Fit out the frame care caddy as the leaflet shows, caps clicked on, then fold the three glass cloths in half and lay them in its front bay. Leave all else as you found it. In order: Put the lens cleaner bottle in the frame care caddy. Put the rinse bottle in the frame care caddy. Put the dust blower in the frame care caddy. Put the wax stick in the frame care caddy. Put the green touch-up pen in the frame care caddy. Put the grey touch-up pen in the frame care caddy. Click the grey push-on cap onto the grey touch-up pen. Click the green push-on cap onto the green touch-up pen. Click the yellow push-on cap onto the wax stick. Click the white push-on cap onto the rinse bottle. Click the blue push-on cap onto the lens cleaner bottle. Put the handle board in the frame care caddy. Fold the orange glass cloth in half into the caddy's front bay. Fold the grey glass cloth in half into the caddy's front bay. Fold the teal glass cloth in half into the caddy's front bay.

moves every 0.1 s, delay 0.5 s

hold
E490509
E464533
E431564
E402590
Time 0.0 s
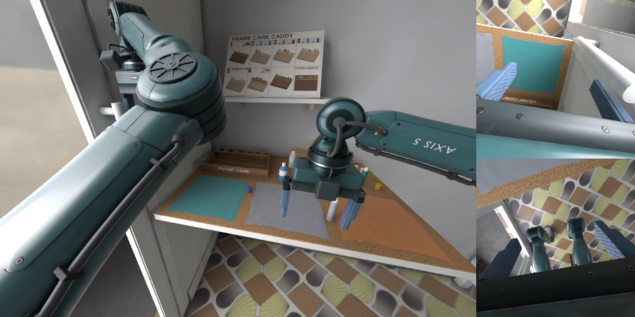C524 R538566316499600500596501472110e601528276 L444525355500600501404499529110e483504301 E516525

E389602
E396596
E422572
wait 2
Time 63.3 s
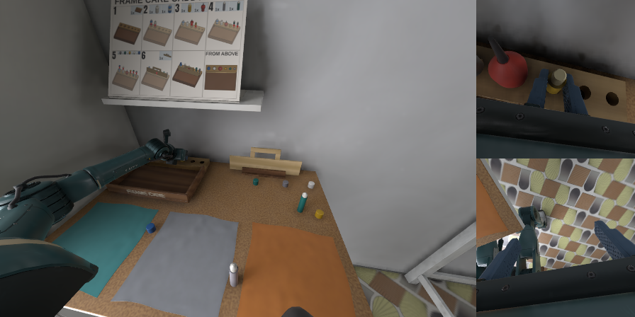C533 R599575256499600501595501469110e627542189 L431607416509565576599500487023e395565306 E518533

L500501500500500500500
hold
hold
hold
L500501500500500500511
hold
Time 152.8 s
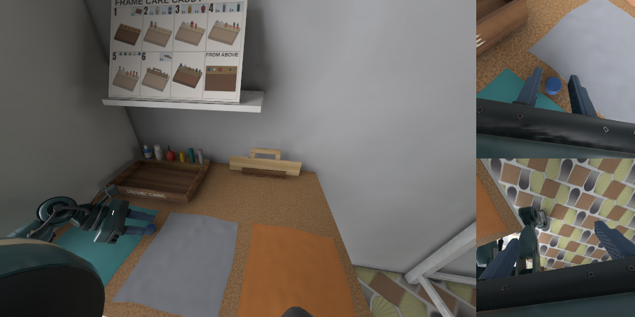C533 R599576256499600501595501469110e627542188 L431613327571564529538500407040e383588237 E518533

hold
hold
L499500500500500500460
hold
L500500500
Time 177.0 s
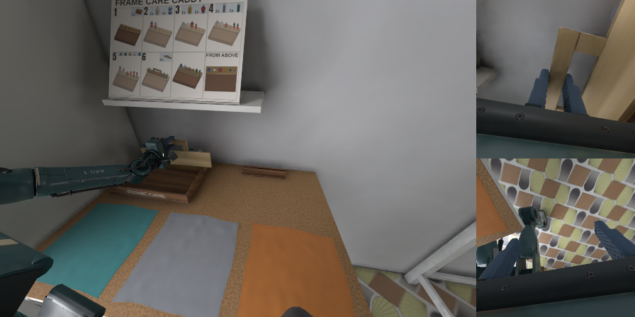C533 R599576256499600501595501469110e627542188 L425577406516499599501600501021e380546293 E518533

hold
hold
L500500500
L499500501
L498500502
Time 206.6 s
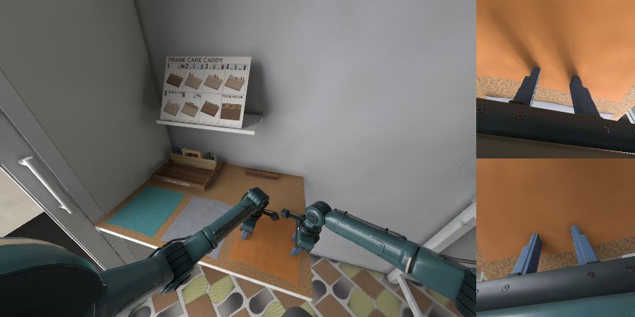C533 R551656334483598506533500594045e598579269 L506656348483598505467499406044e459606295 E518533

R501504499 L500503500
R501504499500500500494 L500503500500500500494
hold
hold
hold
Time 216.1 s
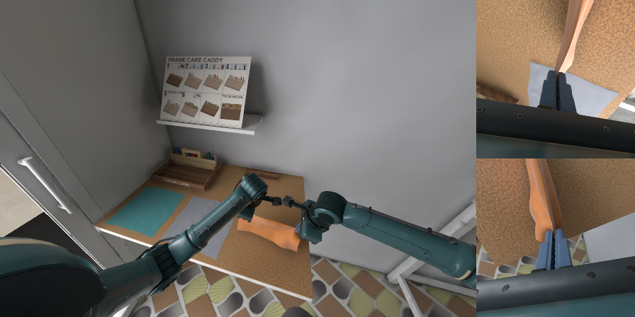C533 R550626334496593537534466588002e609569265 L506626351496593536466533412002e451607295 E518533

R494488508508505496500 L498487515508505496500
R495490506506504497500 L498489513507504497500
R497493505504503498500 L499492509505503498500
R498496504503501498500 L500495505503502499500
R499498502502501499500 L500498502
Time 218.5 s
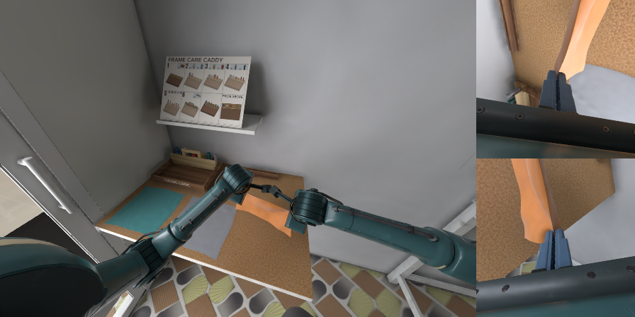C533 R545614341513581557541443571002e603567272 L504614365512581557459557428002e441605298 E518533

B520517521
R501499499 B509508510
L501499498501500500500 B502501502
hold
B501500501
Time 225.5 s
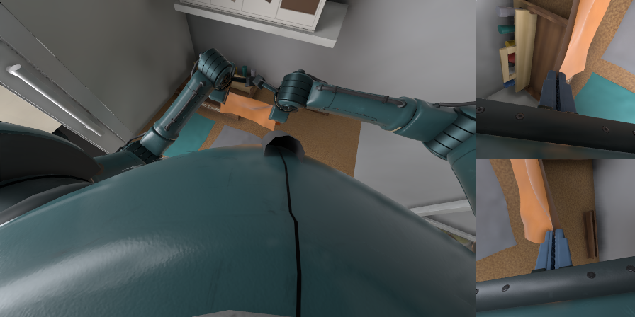C567 R530604354506581559531443576002e596556293 L486603371505581559469557424002e433595297 E510567

hold
E510491
E535469
E568440
E597413
E614398
E613399
E594416
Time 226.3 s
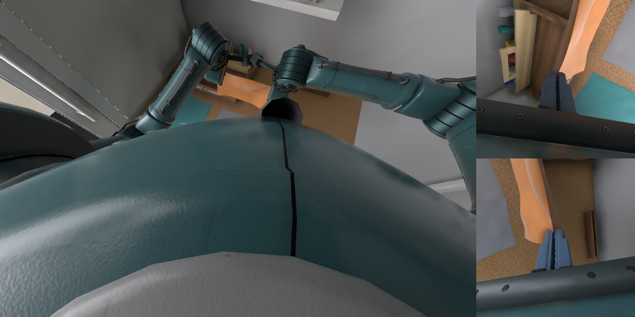C567 R531603354506581558532443575002e597556292 L488603372505581559468557424002e434595298 E511568

E560446
hold
hold
hold
hold
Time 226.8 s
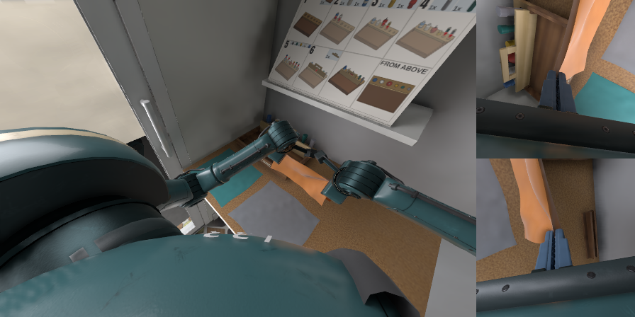C538 R590612310537581546568443546002e611565222 L563612349536581546432557454002e477604316 E544538

hold
hold
E499500
E484500
E455500
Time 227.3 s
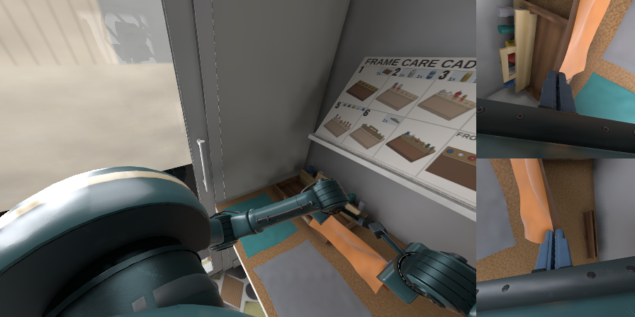C533 R598614299542581542573443538002e610567210 L575614341541581542427557461002e486606317 E550533

E421500
E395500
E386500
E396500
E425500
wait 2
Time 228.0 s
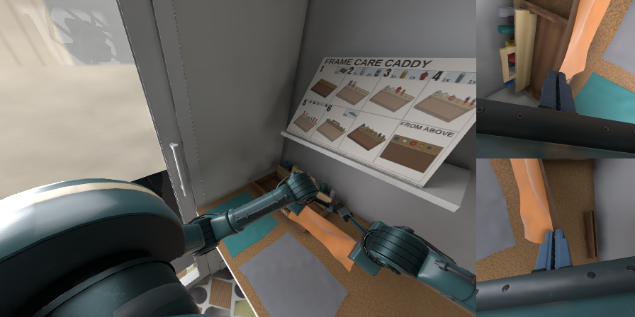C533 R575614323529581551560443556002e611567240 L543614357528581552440557443002e463606310 E534533

hold
hold
hold
hold
hold
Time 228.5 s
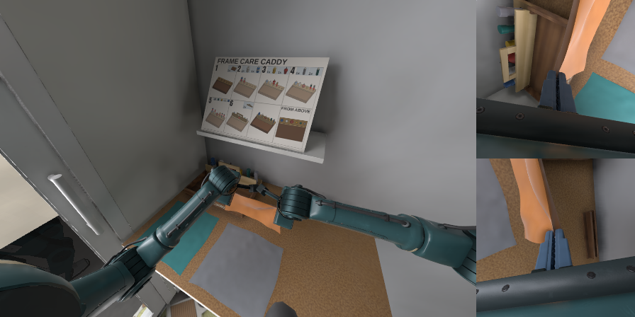C533 R534614345508581558534443575002e598567282 L491614364507581558466557425002e435606291 E512533

B500502500
B501507501
B502514502
B503522503
B504528503
B504531504
B504532504
B504532504
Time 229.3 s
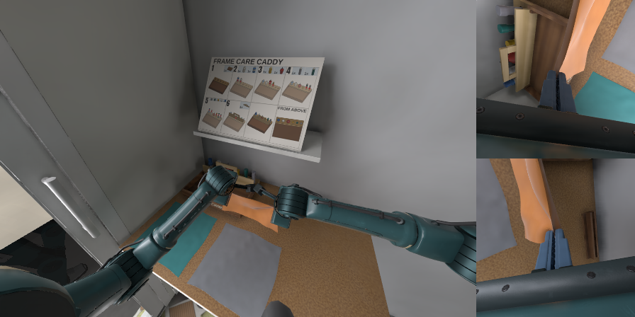C533 R533614345507581558534443575002e597567283 L490614364506581559467557425002e433606291 E512533

B504530503
B503525503
B503519503
B502512502
hold
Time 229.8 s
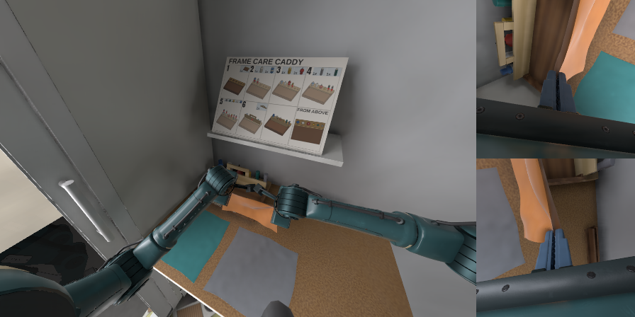C533 R533614345507581558534443575002e596567283 L490614364506581558467557425002e433606291 E512533

hold
hold
B500501500
hold
hold
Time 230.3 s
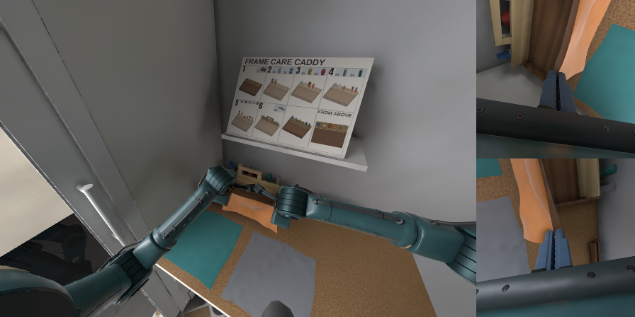C533 R533614345507581558533443575002e598567282 L490614364506581558467557425002e435606291 E512533

hold
hold
hold
hold
hold
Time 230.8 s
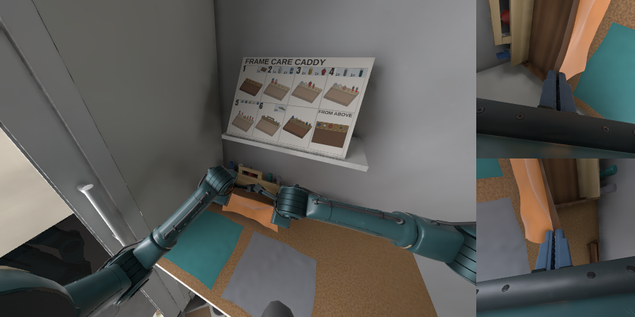C533 R533614345507581558533443575002e598567282 L490614364506581558467557425002e435606291 E512533

hold
hold
R497500505 L498500505
R495500511502500499500 L495500512502501499500
R491499517503501499500 L492500519503501498500
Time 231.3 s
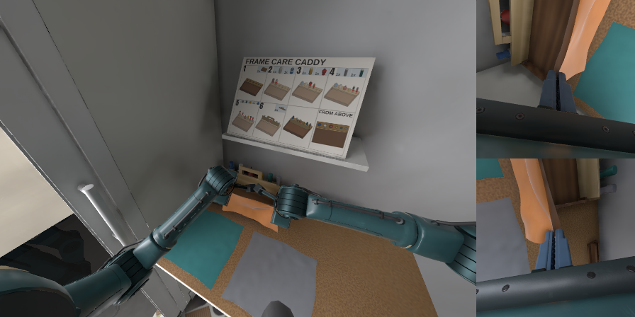C533 R533614345507581558534443575002e598567282 L490614364506581558467557425002e435606291 E512533

R489499522503501498500 L490499523503501498500
R488499524503501498500 L490499526503501498500
R489499524504501498500 L489499526504502499500
R489499524504501499500 L489499526504502499500
R488499524504501499500 L489499525503501498500
R488499524504501498500 L490499525503501498500
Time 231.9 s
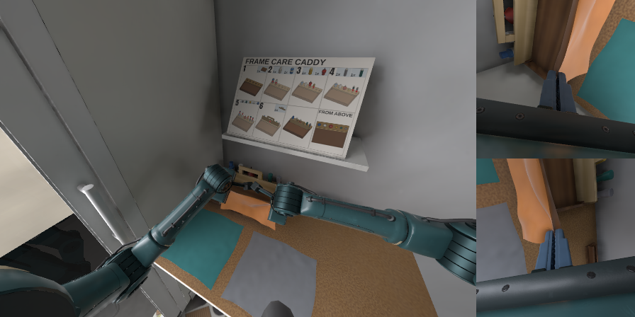C533 R530614351509579560534441573002e592567286 L488614370508579560467559427002e433604292 E512533

R489499524504501498500 L491500526504501498500
R493500523504501499500 L494501526504501498500e498492508
R497501523503501499500 L497501525504501499500
R502502524503500498500 L502502524503501499500
R506502524503500498500 L507503524503500498500
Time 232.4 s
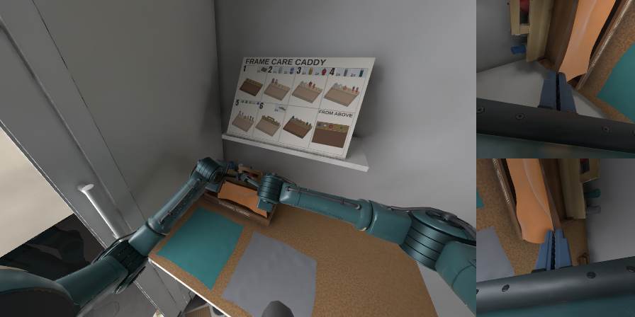C533 R524614364512575565533435569002e581567291 L482614384512575565467564431002e431601295 E512533

R510504524503500499500 L510503524503500498500
R511504523504499499500 L511504523503500498500
R512504523504499499500e494497503 L512504523503500499500
R512504524503500499500 L512504524503500499500
R512504525503500499500 L513504525503500498500
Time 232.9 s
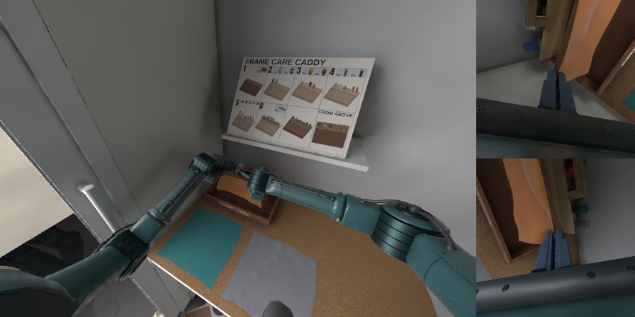C533 R522615377516571569532431564002e573567294 L480615398515571569467569436002e434597300 E512533

R513505525503500498500 L513505525503500498500
R512507523503500498500 L512507523503500499500
R510509520 L510510519503500499500
R506511513 L507512513
R503512507 L504512507500500500500
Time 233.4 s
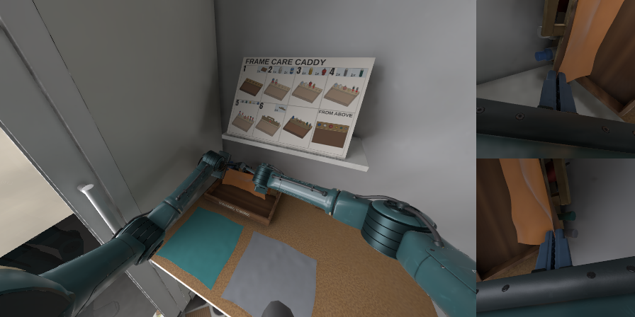C533 R528617390517567573531426560002e567567295 L486617411517567572470573439002e443591307 E512533

R502511503 L502510503
R501508502 L502508502
R501505501 L500505501499500501500
hold
L500500500500500500500
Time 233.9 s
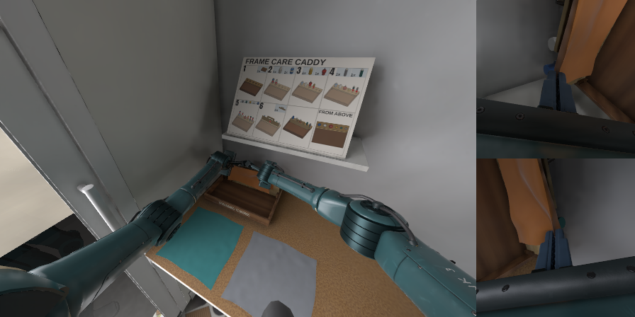C533 R533622400518564574529424558002e558568295 L492622421518564575471576442002e453583311 E512533

hold
hold
hold
hold
hold
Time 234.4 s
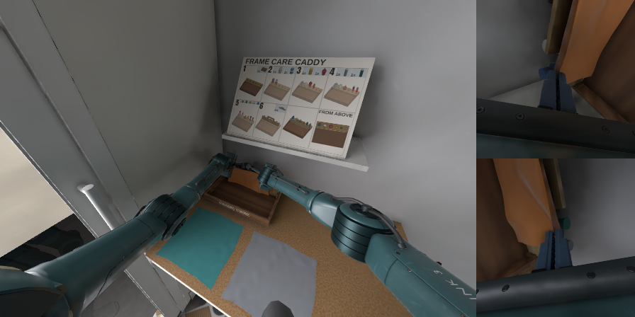C533 R534625401518564575529424558002e556569295 L492625422518565574470575441002e454582312 E512533

hold
hold
hold
hold
hold
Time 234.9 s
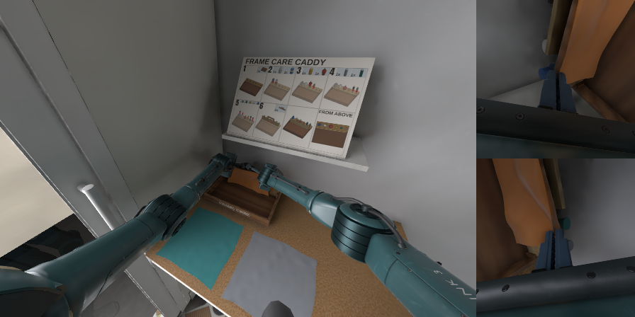C533 R534625401518564575529424558002e556569295 L492625422518565574470575441002e454582312 E512533

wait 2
R499503499499500501500 L500503499
R498506498 L499506498499500500500
R497507496498500501500 L498508496498500501500
R497508494498500501500 L497508494498500501500
R495508491498500501500 L495508491498500501500
R494507488497500501500 L493507488498500501500
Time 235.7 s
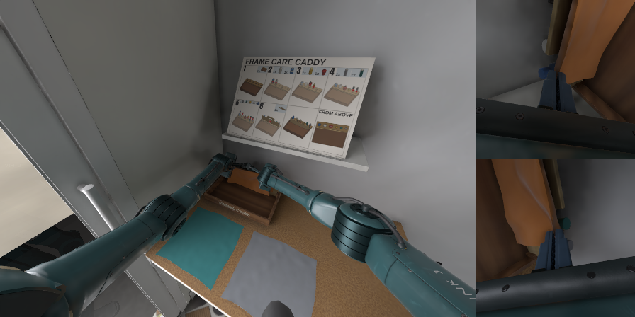C533 R534625401518564574529424558002e556569295 L492625422518565574470575441002e454582312 E512533

R494506487497500501500 L493506488498500501500
R494506488497500501500 L494506488497500501500
R494507489497500502500 L494506489496500502500
R494507489496500503500 L494507489496500502500e490505497
R495508489495500503500 L495508489496500502500
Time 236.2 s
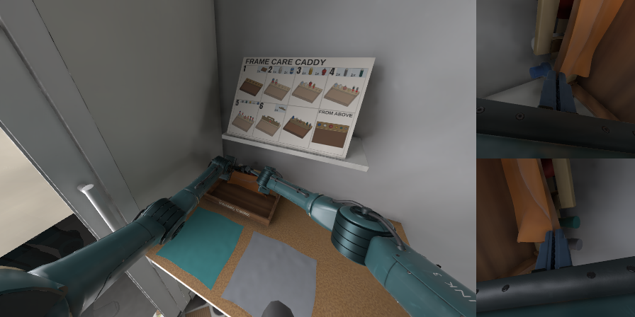C533 R532629398517567572531427561002e557571294 L490629419517567572469573439002e451586309 E512533

R494508489494500502500 L495509489495500502500
R494509489495500502500 L495510490495500502500
R494509490495500502500 L495509490495500503500
R496510490495500503500 L494509490495500503500
R495509490495500503500 L495509490495500503500
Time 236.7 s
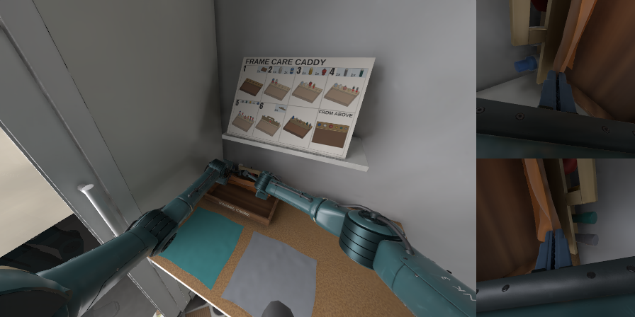C533 R528633391514573567534432566002e561573293 L487633412515572568467568435002e446590307 E512533

R495509490495500503500 L495510490494500502500
R495509490494500502500 L495510490494500502500
R496511490494500503500 L494510491494500503500
R495511491494500503500 L495510491494500504500
R496511492494500503500 L496511492494500503500
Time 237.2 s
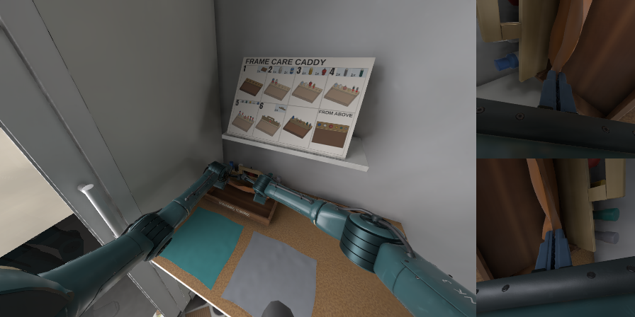C533 R526638385511579560536441572002e561575292 L484638407511579561464560429002e445592305 E512533

R495511492494500503500 L496512492493500503500
R496511492494500503500 L496511492493500503500
R496511492493500503500 L497510491494500503500
R497510492494500503500 L497510492495500503500
R497508493495500503500 L497509494495500503500
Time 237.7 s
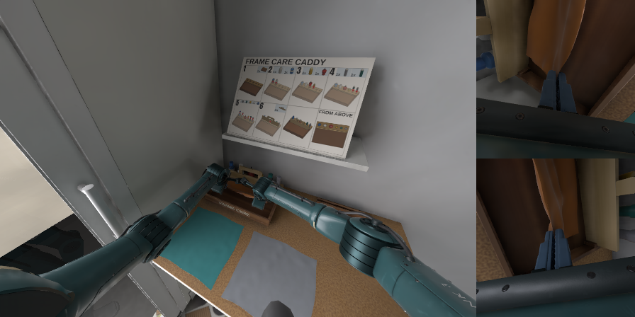C533 R523643380506586551539451578002e560577292 L482643401507585552461550423002e445592305 E512533

R498506496 L498506496496500502500
R498504497498500501500 L499504497498500501500
hold
hold
hold
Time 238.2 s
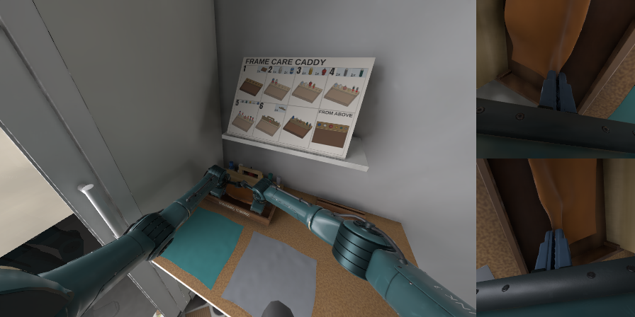C533 R521649376501591542541462583002e557578291 L480649397502591542459539418002e447591306 E512533

hold
R500500500500500500516 L499500500500500500516
hold
L500500500
hold
R500497500 L500497500
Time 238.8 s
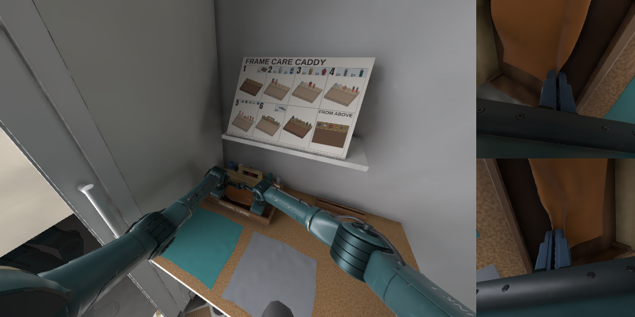C533 R520650375500592539542464584002e557579291 L479651396501592540458536417002e448591306 E512533

R500493499e506495503 L499493499499500500500
R500488498499501500500 L498488498
R499483497 L498483498499500501500
R498481496499500501500 L498480497
R498480495498500501500 L497479496499500501500
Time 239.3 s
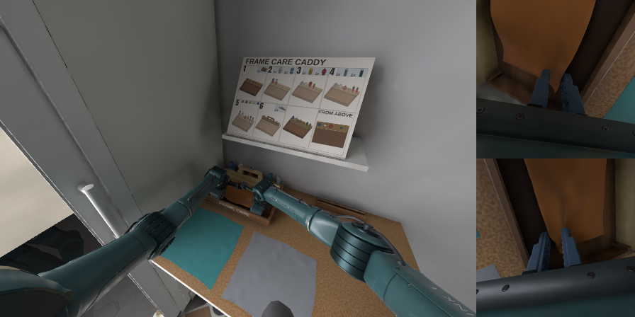C533 R520650375500592539542465584018e557578291 L479650396501592540458536417018e447591306 E512533

R497481494497500501537 L496481493498500501537
R495481492497500501500 L495481492497500501500
R495481490497500501500 L495481491496500502500
R496481490497500502500 L494481490496500502500
R496483491497500502500 L495483490497500502500
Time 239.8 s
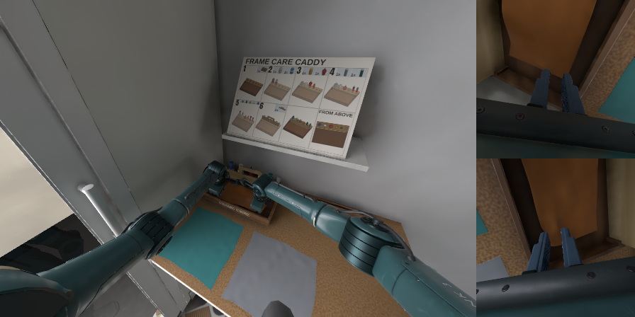C533 R520642373500593538543466584018e563575292 L478642395500592538458535416018e444591306 E512533

R497486492 L495485492498500501500e492497502
R497489493498500501500 L497489494498500501500
R497492495 L497492496
R499495497 L499495497
R500498499499500500500 L499498499499500500500
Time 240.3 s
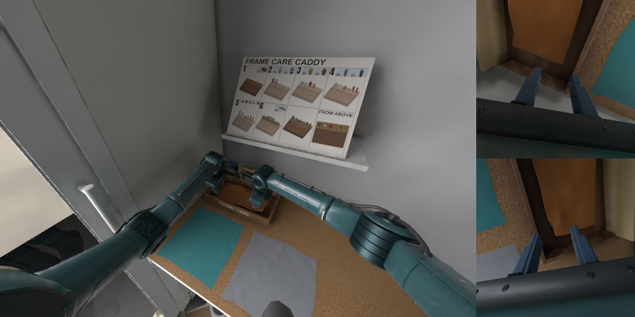C533 R518632369497594533543472585052e567572293 L475632390497594533457529415051e441591306 E512533

R500500500
hold
hold
R505501496 L506500496
R510501492 L512500492
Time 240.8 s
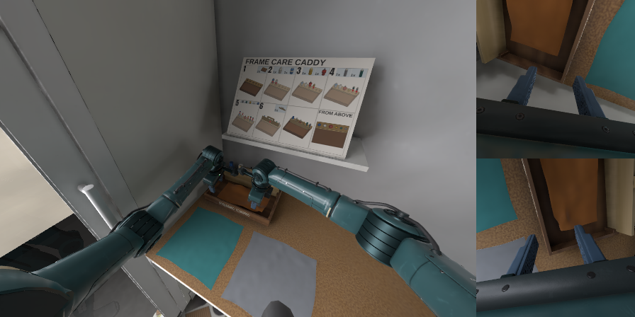C533 R516627366496595531544474586055e569571293 L474627388496595531456526414055e439590307 E512533

R517501487 L518501487
R521501484e529501491 L522501484
R524502483 L524502482500499500500
R524501483 L524502483
R524502482500500500500 L524501483
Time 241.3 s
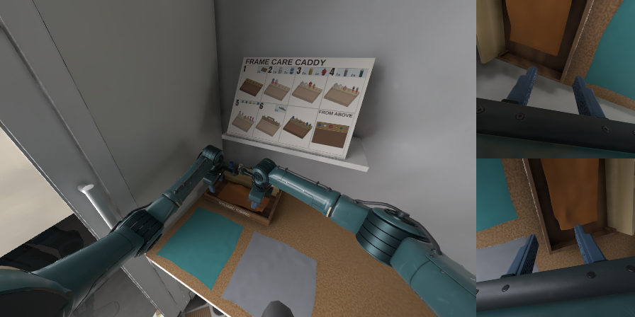C533 R518627365496595530544475586055e572571292 L475627386496595530456525414055e440591306 E512533

R523502482 L524501483
R523502482 L524502483
R523501483 L524501483
R521501485 L521501484
R517501487 L517501487e506503497
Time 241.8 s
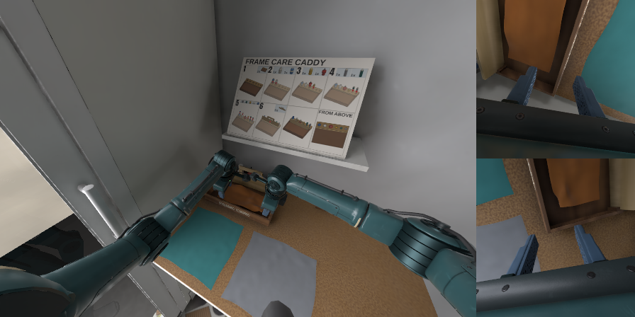C533 R530628356496595531544474586055e587573286 L487628378496595530457526414055e445595303 E512533

R512501490 L513501491
R508501494 L508500495
L504500497
R501500499
hold
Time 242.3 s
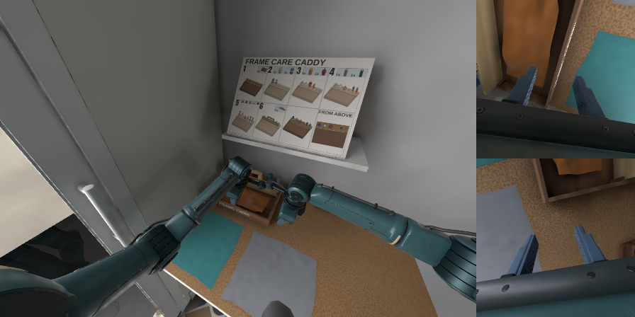C533 R542628348496595531544474586055e599574278 L499628369496595530457526414055e451597301 E512533

hold
B499499500
B490498500
R500500500 B476496500
L500498498501500500500 B463494500
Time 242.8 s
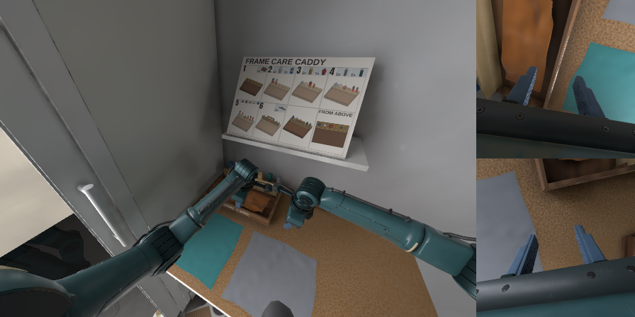C533 R545628345496595531544474586055e602573276 L503628367496595530457526414055e452597300 E512533

B458494500
L500500499 B464495499
B479497499
hold
hold
hold
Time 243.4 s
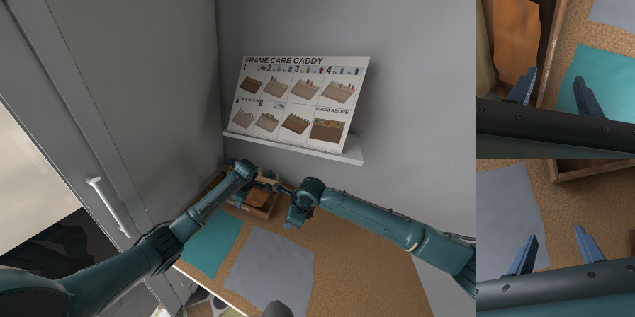C533 R545628345496595531544474586055e601573274 L503628367496595531457526414055e452597298 E512533

hold
hold
hold
hold
R502503494499500501489 L501503494499500501489
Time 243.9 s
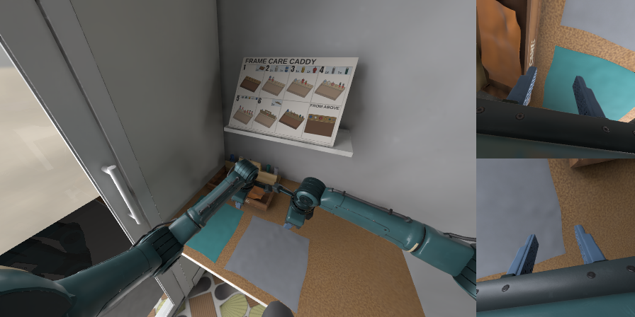C533 R545628345496595531544474586055e602573276 L503628366496595531457526414055e452597300 E512533

R503506486497500502500 L502505488497500502500
R505509478495501502500 L503509480495501502500
R506511473494501503500 L505511475494501503500
R507512471493500504500 L505513472493500503500
R507512470493500504500 L505512473493500503500
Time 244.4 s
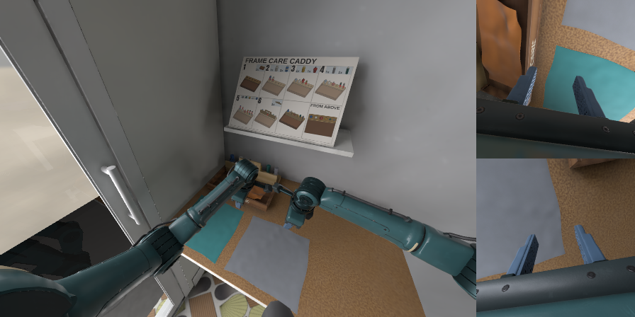C533 R545628345496595531544474586055e602574276 L503628366496595531457526414054e452598300 E512533

R507512470493501503500 L505513473493501504500
R506513470493501503500 L505513473493501504500
R506515472493500504500 L505515474493500503500
R506517475493500504500 L504517477494500503500
R504520482 L503520483495501503500
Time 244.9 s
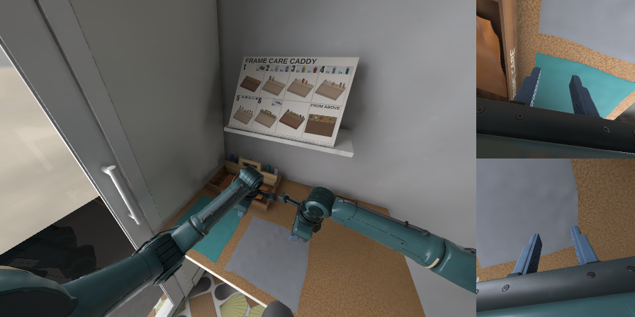C533 R548634332491597521546485588044e609576268 L505634354491597521455515412044e454601296 E512533

R503522489498500501500 L501522490
R502523495 L499523496e496504496
R502521498 L499522499
R501517499 L499517501
R501511499 L499511501
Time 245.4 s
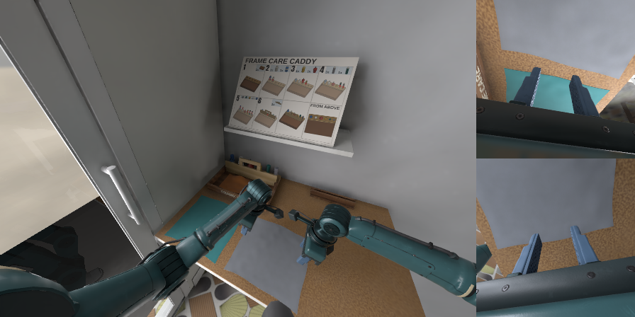C533 R551642317485598509547499588044e613579260 L507642341485598509453501412044e457605291 E512533

R501505500 L499505501
hold
R500500500 L500500500
hold
R500501500 L500501500
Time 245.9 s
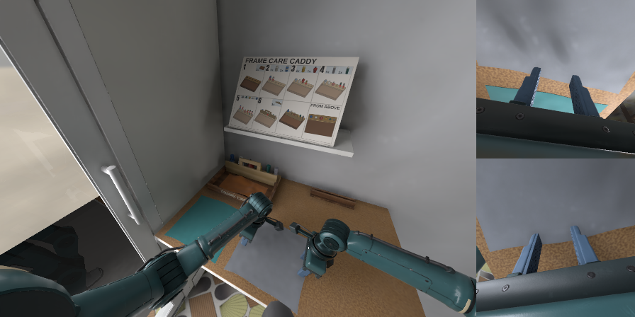C533 R552653315484598508547500588044e612582258 L507653339484598508453500412044e456606289 E512533

R500503500 L500503499
R500505501 L500505499
R500506501 L499506499
R500506501 L499506499
R500505500 L499505499
R500505500 L500504499
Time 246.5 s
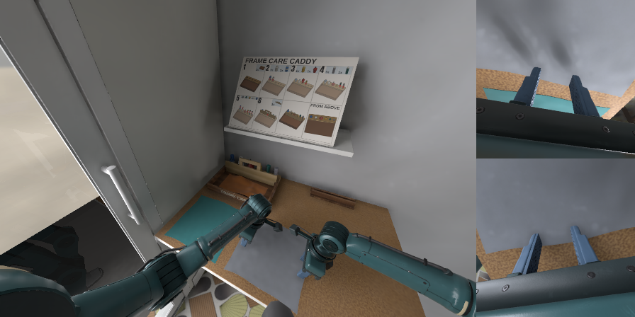C533 R552654315485598508547500588044e612582258 L507654339484598508453500412044e456607288 E512533

L500505500
R500504500
R500503500 L500504500
L500503500
hold
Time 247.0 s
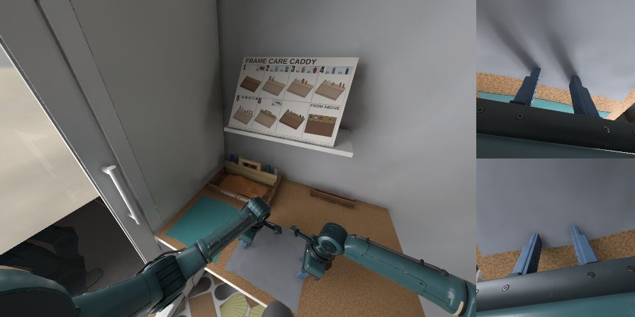C533 R553656316484598508547500588044e612583258 L507656339484598508453500412044e456607288 E512533

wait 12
R500503500499500500493 L500503500500500500493
hold
R500503500500500500500
hold
R500503500500500500495 L500502500500500500495
L500503500
